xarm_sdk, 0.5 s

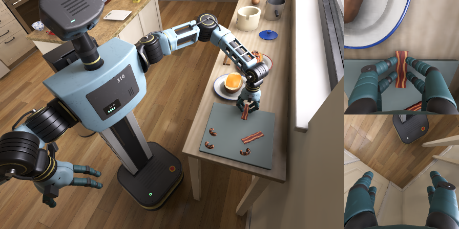R 275 -299 268, 0 0 -100, 48 88 0, 112, tips 19 -66 131, 19 66 131, -19 66 131, -19 -66 131. L 458 442 28, 0 0 -100, 94 35 0, 15, tips 19 15 131, 19 -16 131, -19 -17 131, -19 17 131. Base. Camera 647 -202 788, -48 40 -78, 75 65 -12
right.set_servo_cartesian([275.5, -298.7, 268.1, -179.8, 0.0, 151.4])
right.set_gripper_position(850)
right.move_thumb(18.6, -65.9, 131.1)
right.move_index(18.6, 65.7, 131.2)
right.move_middle(-18.6, 65.7, 131.2)
right.move_ring(-18.6, -65.7, 131.2)
left.set_servo_cartesian([457.8, 441.6, 28.2, -179.9, -0.2, 110.4])
left.set_gripper_position(116)
left.move_thumb(18.6, 15.2, 131.3)
left.move_index(18.6, -16.2, 131.1)
left.move_middle(-18.6, -16.6, 131.0)
left.move_ring(-18.6, 17.2, 130.8)
base.move(0.0, 0.0, 0.0)

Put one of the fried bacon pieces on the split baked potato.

right.set_servo_cartesian([275.4, -298.7, 268.1, -179.8, 0.0, 151.4])
right.move_thumb(18.6, -65.8, 131.2)
left.set_servo_cartesian([455.7, 447.9, 28.3, -179.9, -0.2, 110.4])
left.set_gripper_position(196)
left.move_thumb(18.6, 22.0, 131.3)
left.move_index(18.6, -22.1, 131.1)
left.move_middle(-18.6, -22.2, 131.0)
left.move_ring(-18.6, 22.3, 130.8)
base.move(-0.1, -0.1, 0.0)
